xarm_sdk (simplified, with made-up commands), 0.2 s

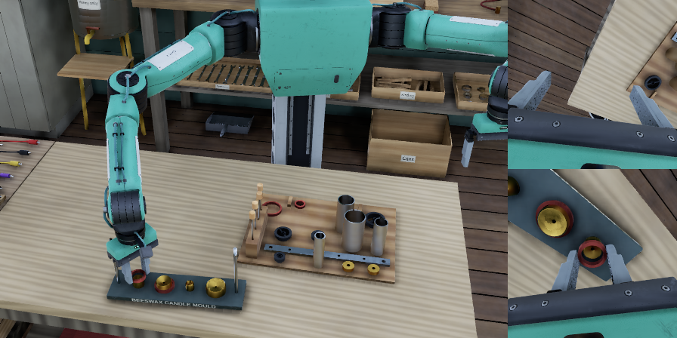R 719 -511 833, -1 0 -100, 61 -79 0, 38. L 622 356 1048, 0 0 -100, 0 -100 0, 110. Camera 1808 -307 1923, -81 6 -59, 8 100 -1
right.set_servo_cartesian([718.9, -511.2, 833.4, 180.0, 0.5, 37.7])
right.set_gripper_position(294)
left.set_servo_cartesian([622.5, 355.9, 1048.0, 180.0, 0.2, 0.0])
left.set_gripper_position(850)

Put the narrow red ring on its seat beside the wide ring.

right.set_servo_cartesian([718.8, -511.3, 828.0, 180.0, 0.4, 37.7])
right.set_gripper_position(218)
